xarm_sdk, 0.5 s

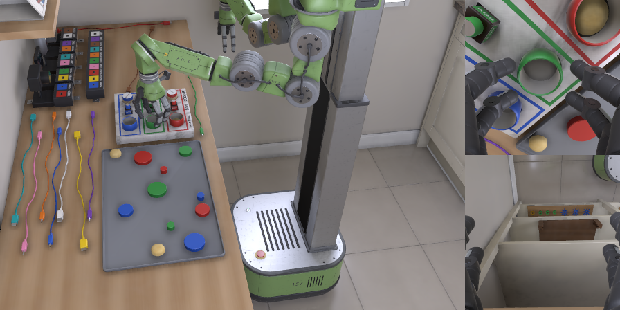R 188 -543 -4, 0 0 -100, 0 100 0, 126, tips 18 -74 147, 18 74 147, -18 74 147, -18 -74 147. L 533 40 64, 0 0 -100, -66 75 0, 52, tips 18 34 146, 18 -34 147, -18 -34 146, -18 34 146. Base. Camera 551 1483 1157, -15 -74 -66, -98 17 3
right.set_servo_cartesian([187.6, -543.0, -4.5, 179.9, -0.1, 180.0])
right.set_gripper_position(850)
right.move_thumb(18.4, -73.8, 146.7)
right.move_index(18.4, 73.7, 146.7)
right.move_middle(-18.4, 73.7, 146.7)
right.move_ring(-18.4, -73.7, 146.7)
left.set_servo_cartesian([532.8, 40.4, 64.1, 179.9, 0.0, -139.0])
left.set_gripper_position(349)
left.move_thumb(18.4, 34.2, 146.4)
left.move_index(18.4, -33.7, 146.5)
left.move_middle(-18.4, -33.9, 146.4)
left.move_ring(-18.4, 33.5, 146.2)
base.move(0.0, 0.0, 0.0)

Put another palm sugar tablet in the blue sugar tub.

right.set_servo_cartesian([187.5, -542.6, -4.1, 180.0, -0.1, 180.0])
left.set_servo_cartesian([536.5, 142.6, 78.6, 179.5, -0.3, -131.0])
left.set_gripper_position(355)
left.move_index(18.4, -34.0, 146.6)
left.move_middle(-18.4, -33.9, 146.5)
left.move_ring(-18.4, 33.8, 146.2)
